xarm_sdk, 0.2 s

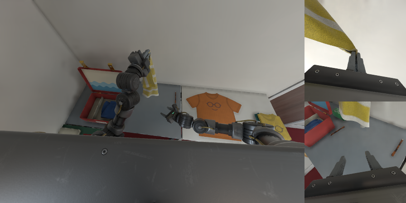R 435 -81 139, 56 52 -65, 71 -70 6, 60. L 581 52 529, 95 -31 -3, 16 39 91, 3. Base. Head 3 61. Camera 116 3 862, 48 3 -88, 5 -100 0
right.set_servo_cartesian([435.1, -80.8, 138.5, 174.6, -49.6, 49.6])
right.set_gripper_position(464)
left.set_servo_cartesian([581.0, 52.0, 528.8, 91.9, 25.1, 72.7])
left.set_gripper_position(21)
base.move(0.0, 0.0, 0.0)
head.move(3.1, 61.1)

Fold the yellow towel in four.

right.set_servo_cartesian([436.2, -81.1, 143.1, 175.1, -51.4, 49.7])
right.set_gripper_position(325)
left.set_servo_cartesian([580.9, 52.0, 529.0, 91.7, 25.2, 72.7])
left.set_gripper_position(8)
